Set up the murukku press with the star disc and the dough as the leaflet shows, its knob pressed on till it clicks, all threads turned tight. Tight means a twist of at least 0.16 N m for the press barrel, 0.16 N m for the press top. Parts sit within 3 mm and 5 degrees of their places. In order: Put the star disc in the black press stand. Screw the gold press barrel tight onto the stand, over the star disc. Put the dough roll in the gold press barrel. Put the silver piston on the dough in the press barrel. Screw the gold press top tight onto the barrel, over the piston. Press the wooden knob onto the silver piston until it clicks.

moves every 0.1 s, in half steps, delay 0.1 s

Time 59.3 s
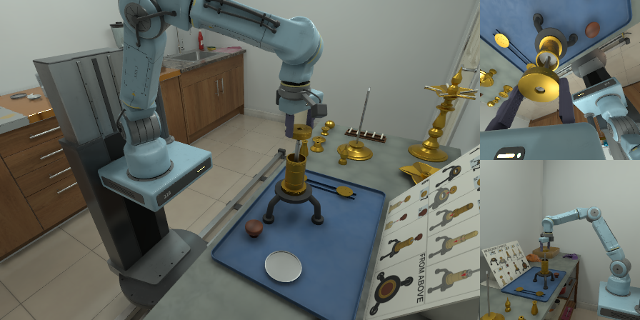C532 R529572394500600500418500442059e452504413

R498522499
R500530500
R500536500
R500542500501500498500
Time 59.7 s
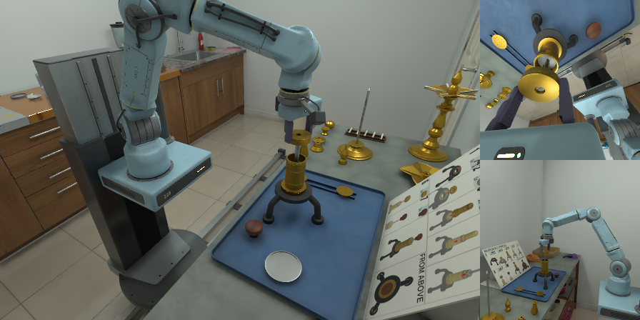C532 R529578393500600500418500442059e453505411

R498540499504500493500
R497538498504500489500
R497530498505500487500
R497520501505502487500
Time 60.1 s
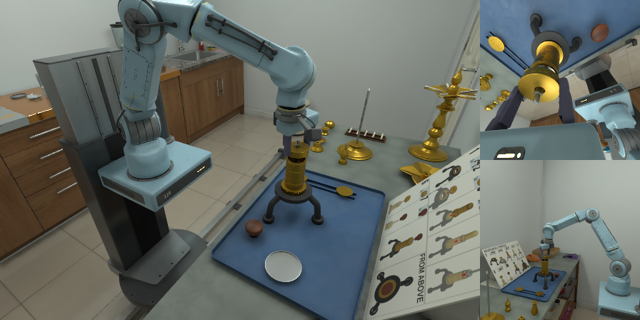C532 R529587393505600502418506442059e451506408

R498512499
R498508499501504498500
R501506503502516501500
R501504507502528501500
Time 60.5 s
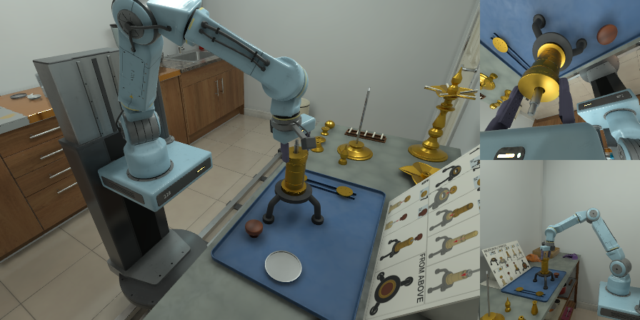C532 R529590393510599504418510444059e450506408

R500500509499530506500
R500500509498526512500
R500500504497516514500
R500502500496506511500
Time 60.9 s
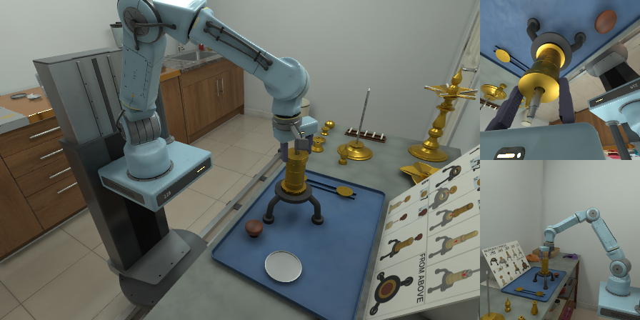C532 R528590395505600502408506462059e453505410

hold
R499502497499500502500
hold
hold
R498502503500522500500
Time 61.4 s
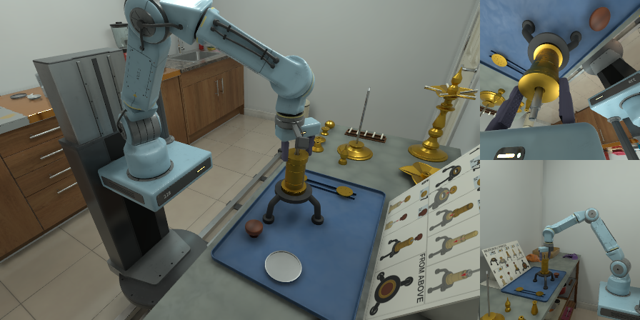C532 R528590395500600500407500464059e455506411

R497502510500546500500
R499502518499570502500
R502502522502590501500
R506502522502600501500
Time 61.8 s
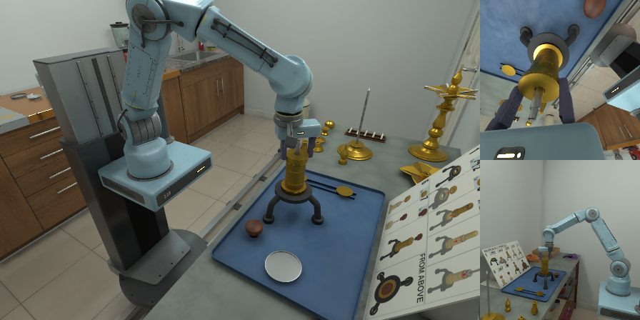C532 R528590398500600500400500495059e456505415

R509502521502600501500
R514502520501602503500
R518502517501604503500
R523502513501606503500
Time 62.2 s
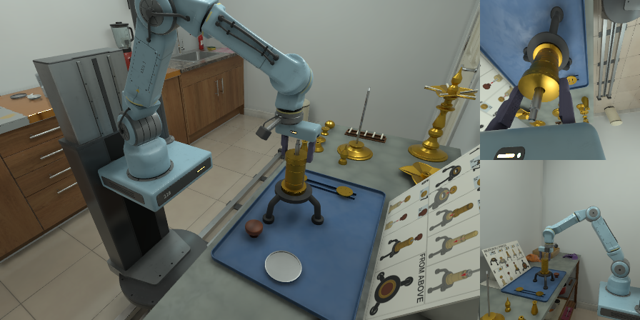C532 R530590403501600500424501565059e458503422

R525502509501608503500
R526502503502606501500
R527502497502608501500
R527502492503610502500
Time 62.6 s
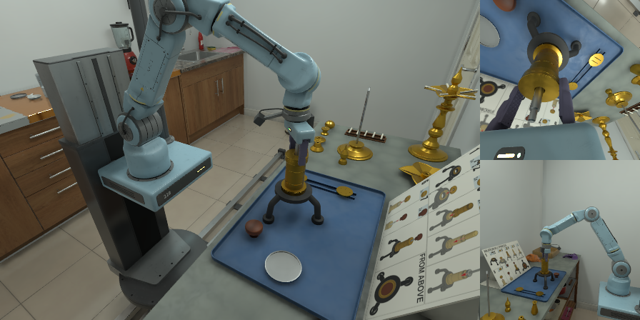C532 R535590405500600499493501600059e464504428

R526502487503612499500
R522502482503612499500
R517502478503610499500
R515502474503610499500
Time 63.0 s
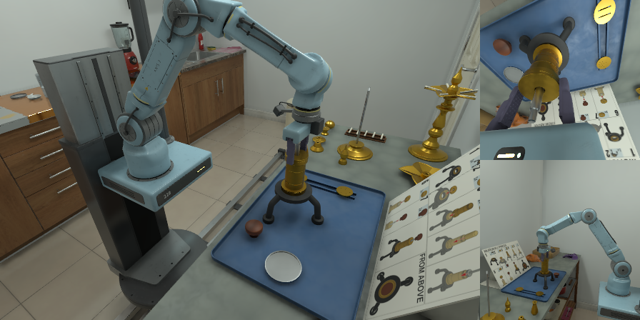C532 R540590403500600499570501572059e470507431

R509502473503612499500
R502502471501610498500
R498502471500608500500
R492502473500608500500
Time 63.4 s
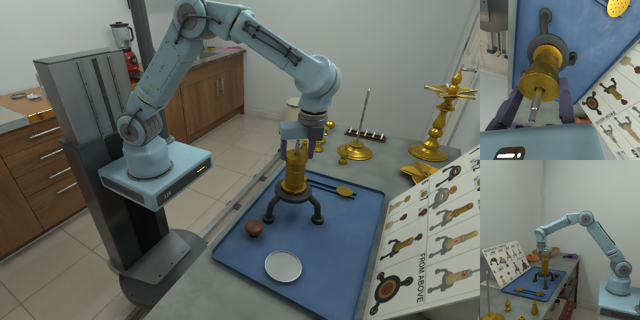C532 R542591397500600500599500486059e476510435

R487502474500610500500
R482502478502610501500
R479502481502610501500
R477502487501608503500
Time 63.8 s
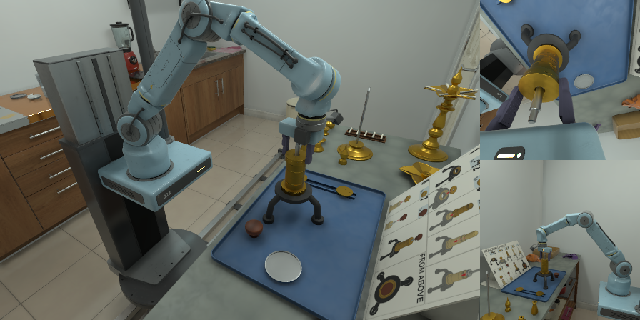C532 R540591392501600500564500423059e478511438

R474502492501610503500
R473502499502612501500
R475502504502610501500
R476502509503610502500
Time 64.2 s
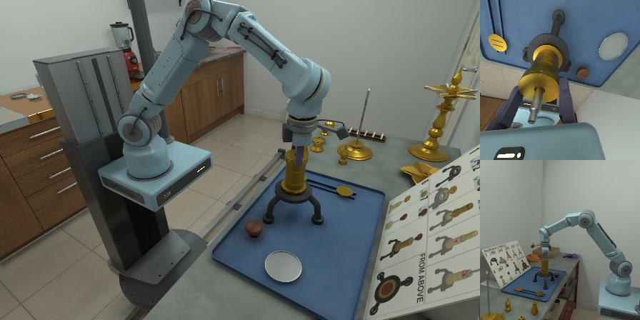C532 R533591391500600499477499403059e479511447

R480502514504610500500
R484504516503602499500
R490504513502582501500e526524552
R495502509502556501500e532532548
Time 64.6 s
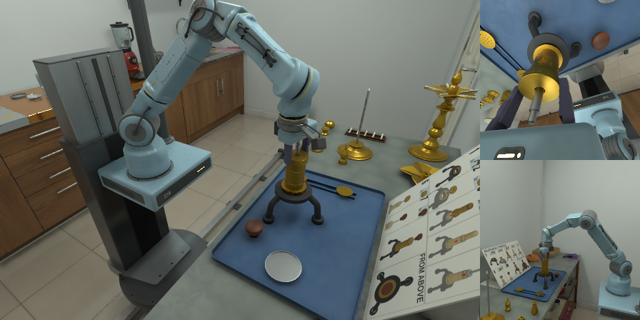C532 R529591394500600500420500440059e481512454

R500502504500526500500e521520528
hold
hold
R502502497
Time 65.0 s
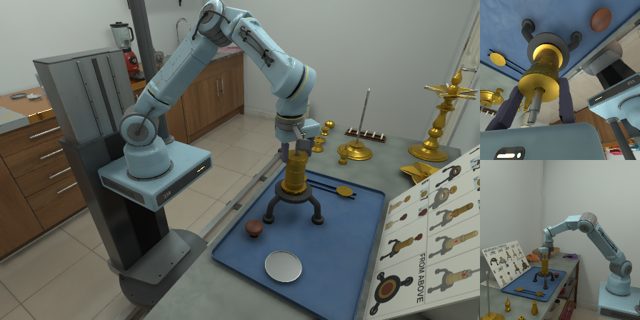C532 R528591395500600500407500462059e485516460

R500500500
hold
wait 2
R501500498500500500510
hold
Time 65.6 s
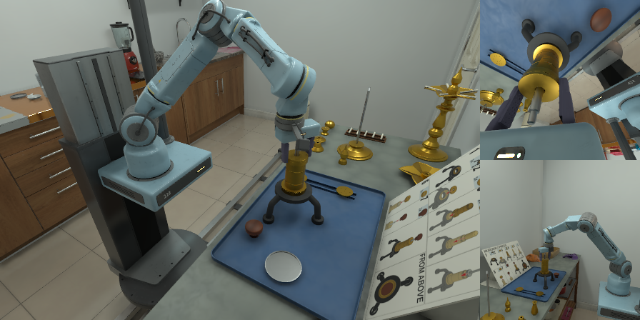C532 R528591395500600500407500462059e485516460

hold
hold
R500502500500494500500
R499502493500480500500e507506499
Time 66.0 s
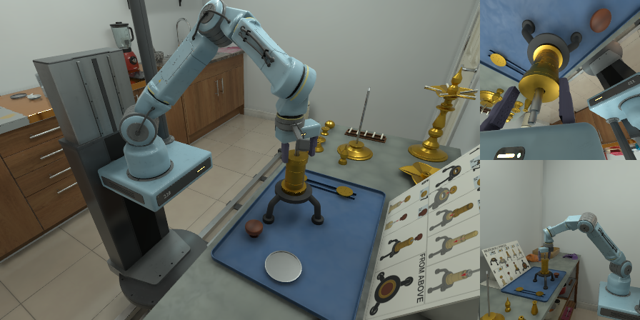C532 R528591395500600500407500462069e485516460

R500502484500458500500
R510502478498424499500
R520500477499398497500
R527498481499388497500
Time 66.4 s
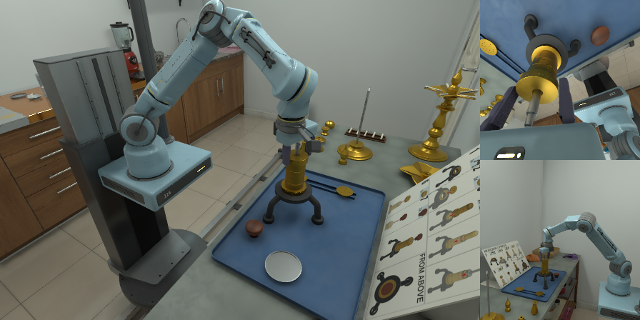C532 R529591392500600500432500427069e484514453

R530498487500388500500
R531498494500388500500
R531500502498388499500
R532500509499386497500
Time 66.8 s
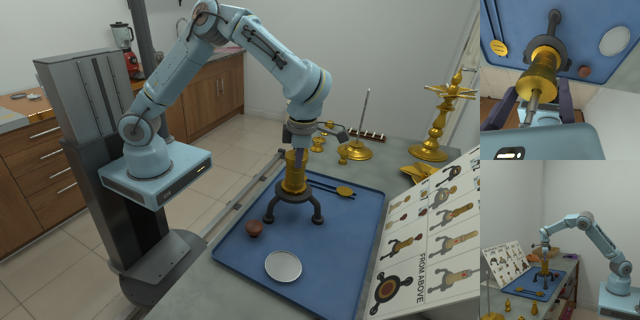C532 R535591389500600500499500400069e482513446

R529500514501388498500
R524500518500390500500
R520500525498388499500
R515500529498388499500
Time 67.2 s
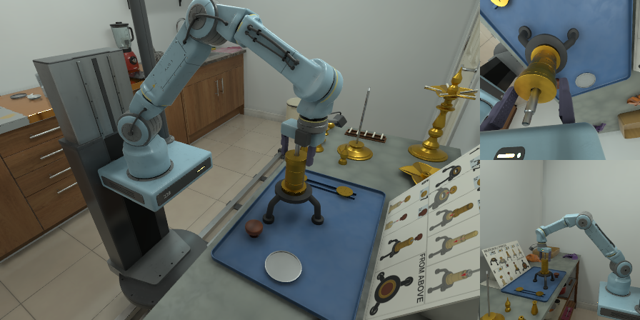C532 R541591392500600500575500434069e480513439

R507500532500388500500
R500498532500388500500
R494500531501388498500
R488500530501388498500
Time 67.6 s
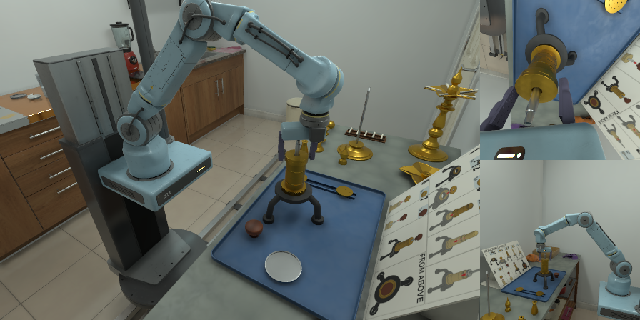C532 R543591399500600500599500513069e477510436

R482500527498390499500
R477500524498390499500
R473500519500386500500
R469500510500386500500
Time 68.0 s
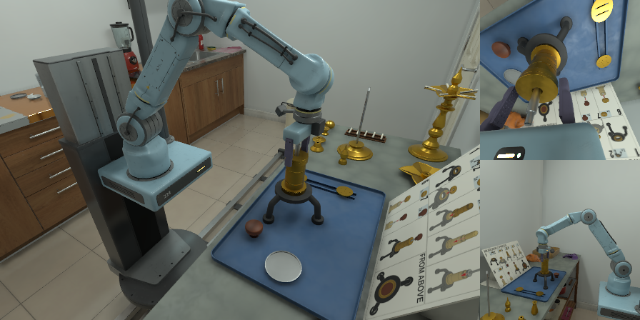C532 R539591405500600500547500588069e469506433

R469498503499388497500
R467500497501392498500
R470500492500394500500
R473500487500396500500
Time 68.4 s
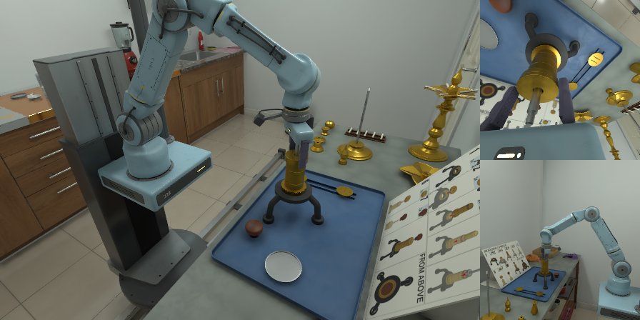C532 R533591406500600500475500597069e463503429

R476500482498396499500
R481500477498398499500
R487500474500398500500
R491500472501398498500
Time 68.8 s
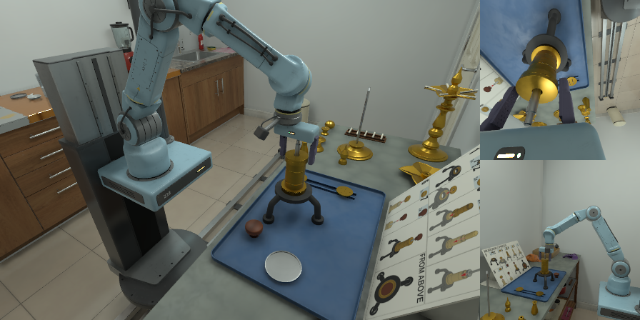C532 R528591402500600499414500551069e458502424

R496500470501398498500
R501500473500408500500
R506500478500424500500
R505500487500450500500
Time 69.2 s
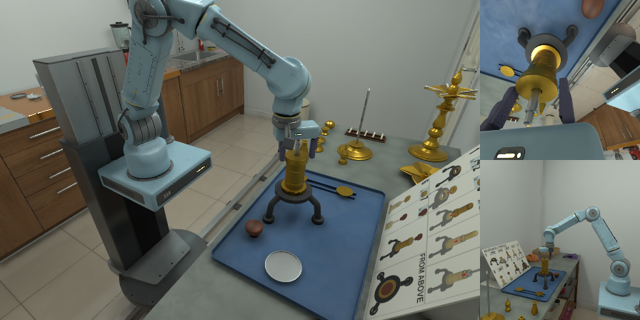C532 R527591396500600500402500479069e456504416

R503500495500478500500
hold
hold
hold
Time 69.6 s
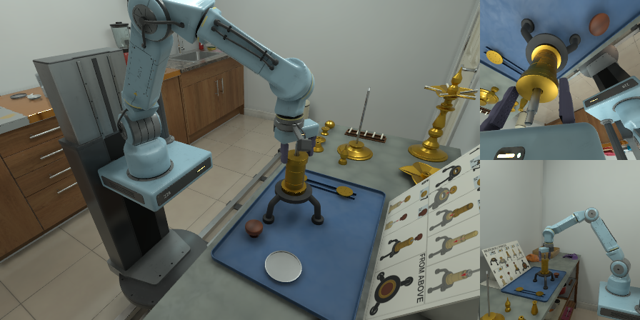C532 R528591394500600500410500457069e456505414

R503500502500502500460
R505500503500500500460
R505500503500500500460
R501500503500504500460
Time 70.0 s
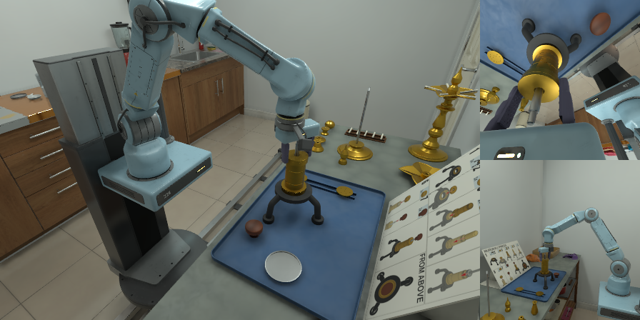C532 R528591395500600500409500458059e456505414

R499500506500522500490
R496500511500544500490
R496502519500570500490
R498502524502590501500
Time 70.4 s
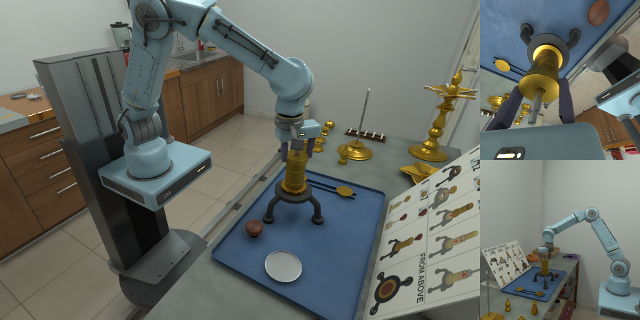C532 R528591396500600500402500480059e457505415

R504502525502598501500
R507502525501600503500
R512502523501602503500
R517502519501602503500
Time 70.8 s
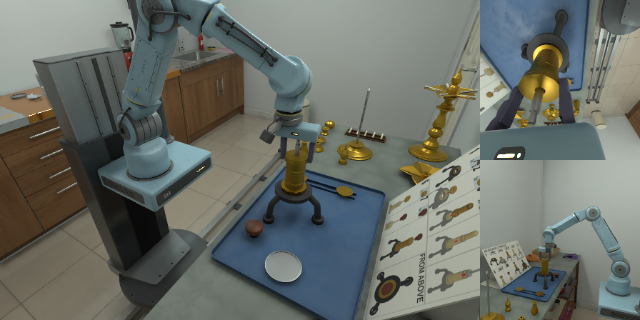C532 R529591402501600500420501560059e459503424

R521502516501602503500
R524502511502604501500
R526502508502608501500
R527502501502608501500
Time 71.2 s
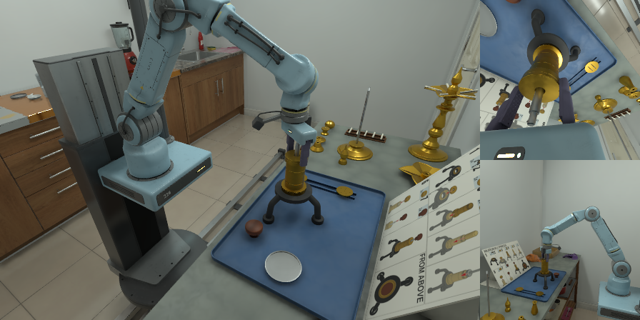C532 R533591405500600499476501597059e463503429

R528502495503610502500
R527502490503610499500
R525502484503612499500
R521502480503614499500
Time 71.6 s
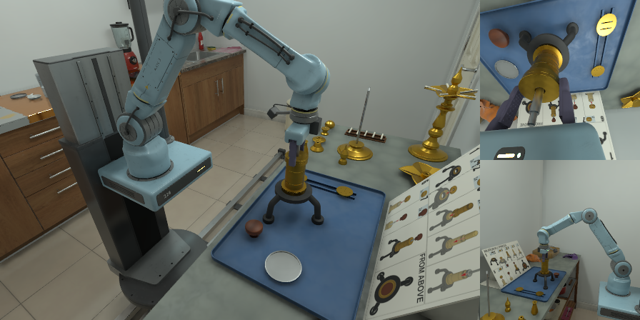C532 R540591404500600499565501576059e471507434

R517502475503612499500
R510502474501610498500
R505502471500610500500
R499502469500610500500
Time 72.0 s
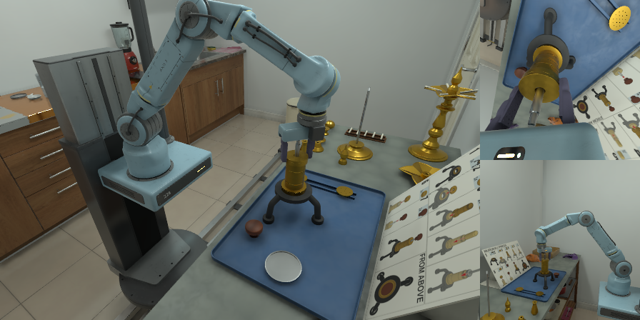C532 R542591399500600500599500513059e476509436

R493502471500610500500
R487502474500612500500
R483502477502612501500
R479502481502612501500
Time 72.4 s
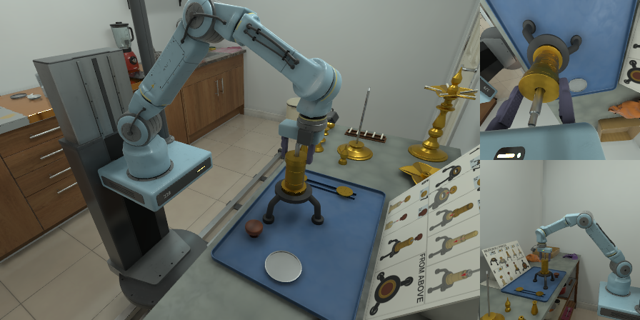C532 R541591393500600500576500435059e479512439

R476502486501610503500
R473502491501612503500
R471502498502612501500
R473502503503610502500
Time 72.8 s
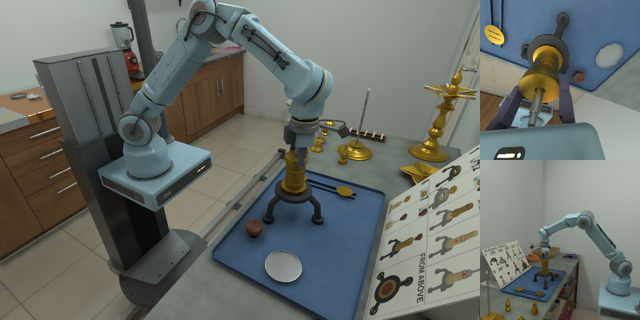C532 R535591391500600499501499400059e481512445

R475502507503604502500
R481502510502590501500
R487502511502574501500
R491502508503554499500
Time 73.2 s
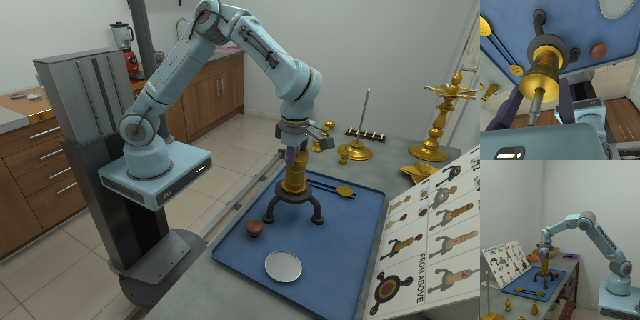C532 R530592392500600500434500425059e483514453

R494502506501538498500
R497502505500528500500
R498502503500520500500
R499502502501514498500
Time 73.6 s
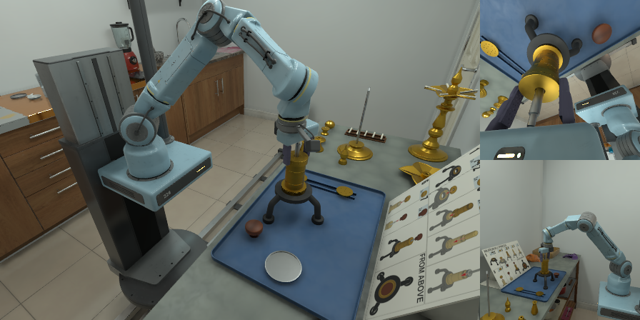C532 R529592394500600500416500446059e484515458

R500502500501508498500
R500502500500504500500
hold
hold
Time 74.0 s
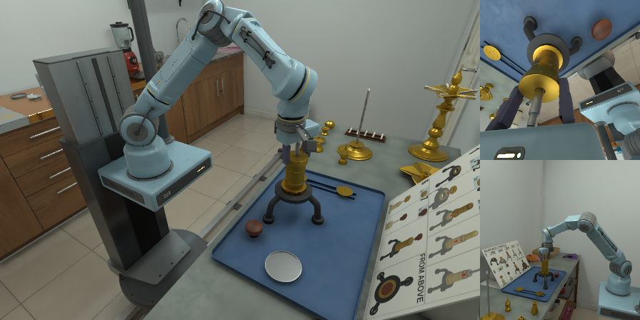C532 R529592394500600500413500450059e485515459

R500502500500504500500
R500502500500506500500
R500502500500508500500
R500502500501508498500e508510509
hold
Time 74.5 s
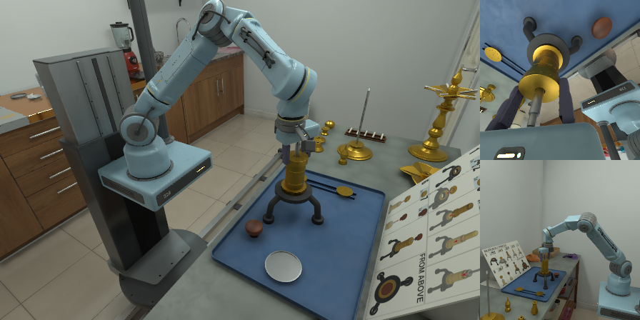C532 R528592395500600500412500453059e485516459

hold
hold
R499502502500512500500e511512513
R500502504500522500500e518522524
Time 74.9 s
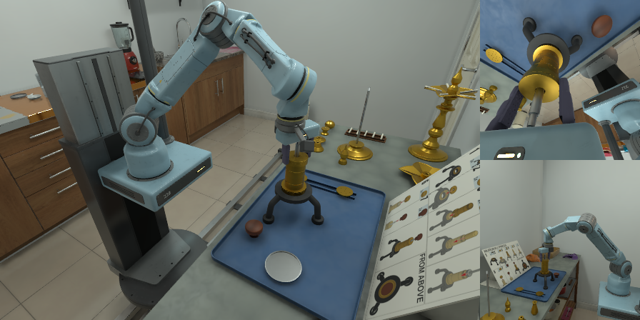C532 R528592395500600500411500454059e486517460

R501502503500520500500e518522522
R501502503500514500500
Re508510509
hold
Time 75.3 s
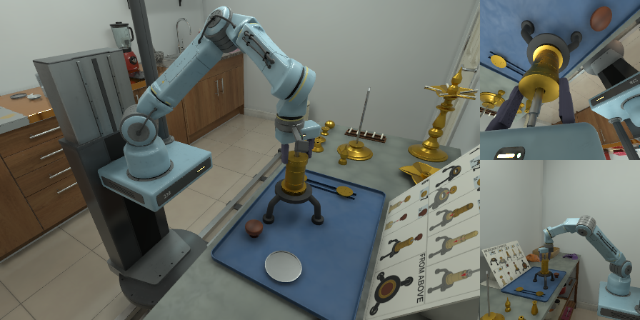C532 R528592396500600500406500465059e489520464

hold
R501502498500502500510
hold
hold
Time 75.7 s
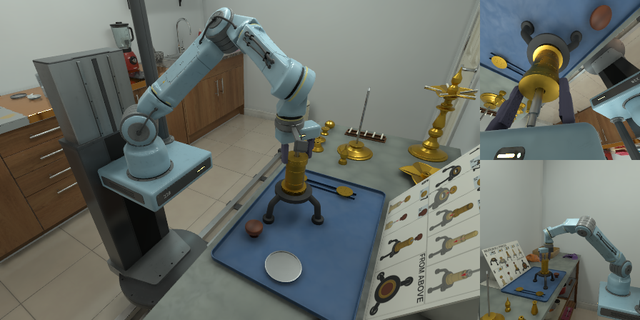C532 R528592395500600500406500466061e489521465

hold
hold
R498500499e504504505
R497498498e505508507
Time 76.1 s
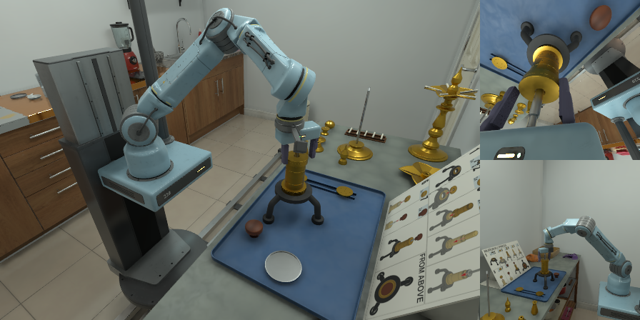C532 R528592395500600500406500467069e490522465

R498488496500492500500e503504506
R500476496500482500500e495492497
R503456490500466500500e479474484
R505440487501450498500
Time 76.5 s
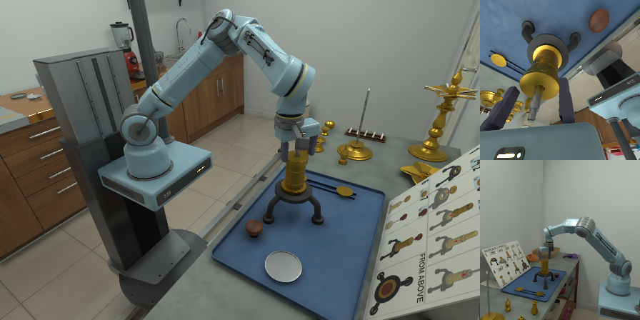C532 R528589395500600500408500461069e490521465

R505428480501436498500
R500426472498424499500e449452444
R481448457498418499500
R463472447500416500500
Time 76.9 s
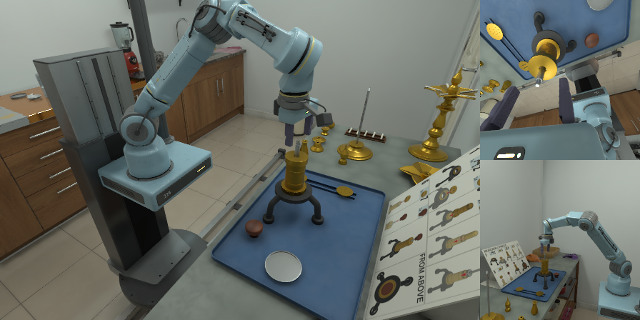C532 R528575390500600500436500423069e481512456

R457490441500414500500
R456496443498414499500
R457502450498416499500
R458512456500416500500
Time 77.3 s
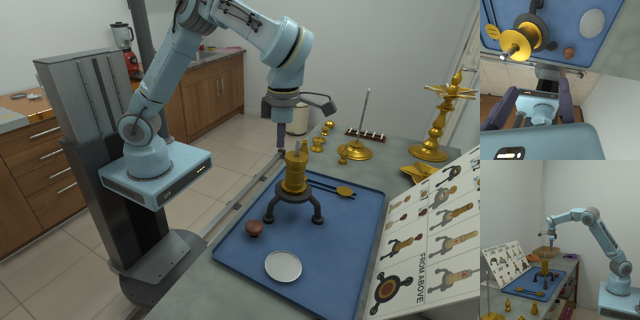C532 R520571378500600500495500400069e472506444

R467534465500414500500
R479556476500414500500
R492572493500416500500
R500580504498416499500
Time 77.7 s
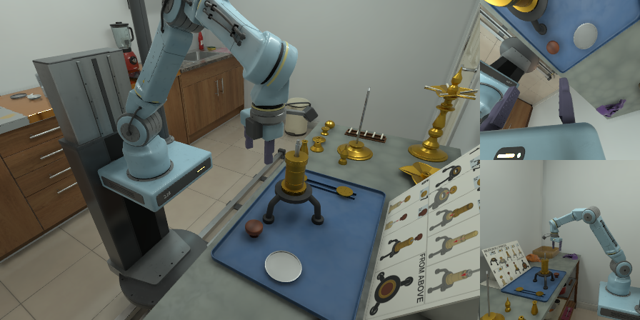C532 R512580370500600500563500422069e468505434

R504582514498416499500
R505584519500416500500
R504584521500414500500
R502582522498416499500
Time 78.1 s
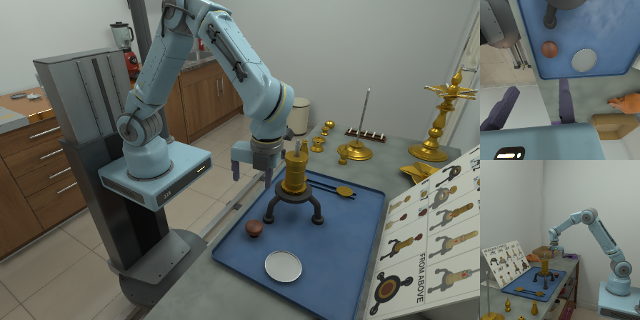C532 R513596373500600500595500467069e469506430

R499580522498424499500
R498578520500434500500
R497566514500448500500
R497552510500464500500
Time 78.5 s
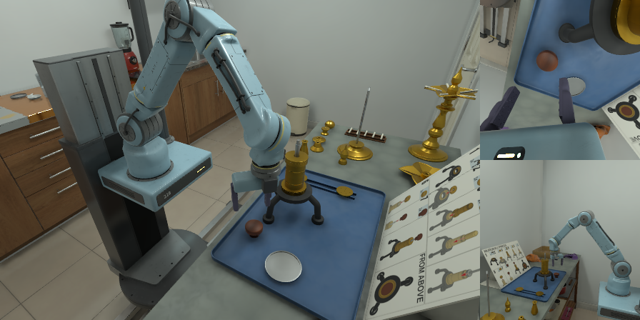C532 R513614377500600500597500525069e471510424

R497536505500482500500
R499524502500494500500
R500512500
hold
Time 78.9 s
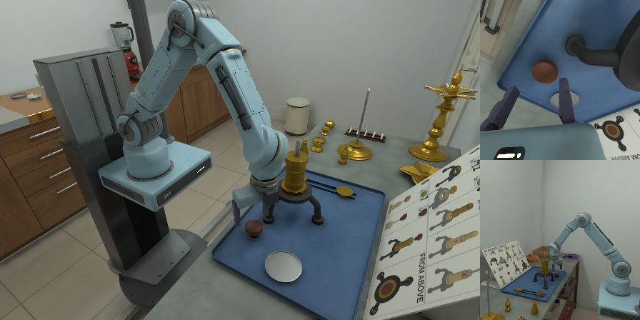C532 R513623379500600500591500542069e473513420

hold
hold
R497522501500500500488
R497544501
R498548499
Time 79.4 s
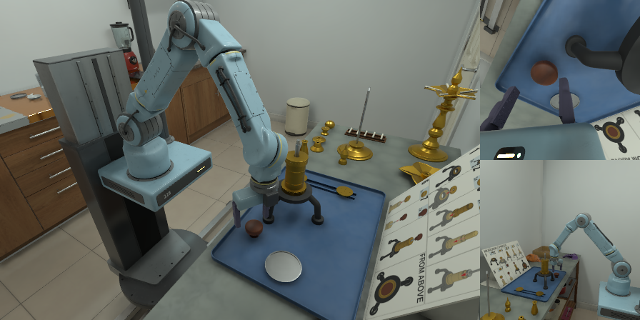C532 R512625379500600500591500542069e474514420

R500538500
R500522500
hold
hold
